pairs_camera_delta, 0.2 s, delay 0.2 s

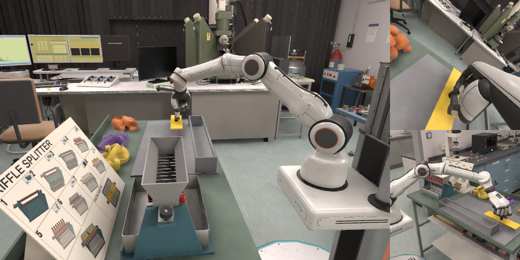R -103 -65 1451, 0 93 36, -7 -36 93, 4, tips 24 48 154, 26 83 157, 9 62 90, -14 59 81, -31 59 73. Base. Camera 509, 1 -94 -35

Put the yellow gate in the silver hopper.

position x=+2 y=-69 z=-68 rotation rx=-0.2 ry=+0.1 rz=-0.2 grip=-4 thumb thumb_x=+1 thumb_y=+11 thumb_z=-5 index index_x=+2 index_y=-10 index_z=-6 middle middle_x=+0 middle_y=+1 middle_z=+0 ring ring_x=+0 ring_y=+2 ring_z=-1 little little_x=+1 little_y=+0 little_z=+0 | base forward=+0 left=+0 turn_left=+0.0
